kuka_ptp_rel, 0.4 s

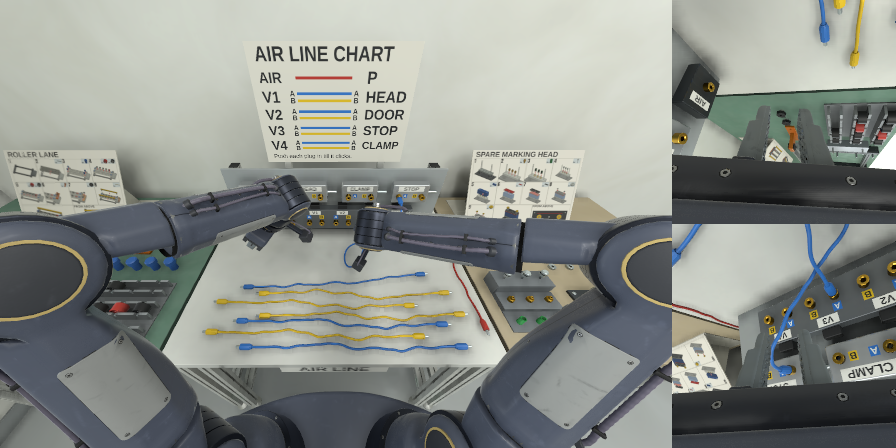R joints 1 22 40 111 -82 66 105, 506 -134 185, 67 -27 -69, 46 88 10, 25. L joints -24 21 3 98 -57 81 116, 471 210 192, 26 54 -80, -94 34 -7, 25. Torso joints 456. Base. Camera 56 -1 626, 74 -1 -67, -1 -100 0

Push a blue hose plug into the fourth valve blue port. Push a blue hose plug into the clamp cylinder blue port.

R: PTP_REL {A1 -0.87, A2 0.86, A3 -3.04, A4 -4.42, A5 5.82, A6 9.57, A7 4.84}
L: PTP_REL {A1 2.13, A2 2.36, A3 -3.54, A4 -3.61, A5 4.45, A6 6.04, A7 6.41}
